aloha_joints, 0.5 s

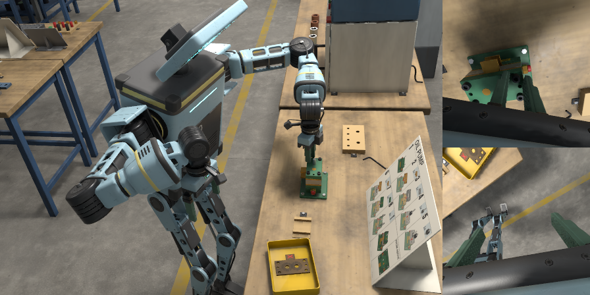R joints 119 74 -83 121 -73 108 -130, 340 -360 320, -1 0 -100, 0 -100 0, 110. L joints 106 43 -108 110 88 -75 -118, 425 196 110, 0 0 -100, 8 100 0, 23. Torso joints 503. Base. Camera 956 -1090 1196, -48 65 -59, 85 52 -11
[1.845, 0.752, -1.877, 1.922, 1.539, -1.309, -2.060, 0.21, 2.076, 1.287, -1.446, 2.104, -1.267, 1.886, -2.269, 1.00, 0.503, 0.000, 0.000, 0.000]

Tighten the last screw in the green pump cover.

[1.912, 0.758, -1.824, 1.955, 1.614, -1.391, -2.000, 0.27, 2.075, 1.287, -1.447, 2.104, -1.267, 1.886, -2.270, 1.00, 0.503, 0.000, 0.000, 0.000]
